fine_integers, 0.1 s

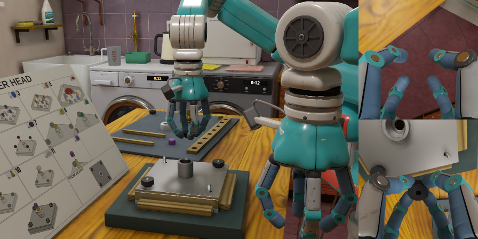R 424 -102 131, 0 -1 -100, 8 -100 1, 18, tips 0 -15 122, 15 0 122, 0 16 122, -16 0 122. L 382 303 145, 0 0 -100, -36 -93 0, 39, tips 0 26 123, 26 0 123, 0 -26 123, -26 0 123. Base. Camera 606 666 383, -20 -94 -27, -98 21 -1
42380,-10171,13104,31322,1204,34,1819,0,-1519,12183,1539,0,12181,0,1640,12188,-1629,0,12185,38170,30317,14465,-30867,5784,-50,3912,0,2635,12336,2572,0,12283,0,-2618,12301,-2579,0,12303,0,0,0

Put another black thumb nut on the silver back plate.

42170,-4878,13165,31336,2439,58,362,0,-58,11321,-689,0,10848,0,-615,10788,639,0,10803,38152,30318,14480,-30871,5786,-49,3919,0,2632,12340,2583,0,12279,0,-2629,12297,-2590,0,12299,1,0,-1
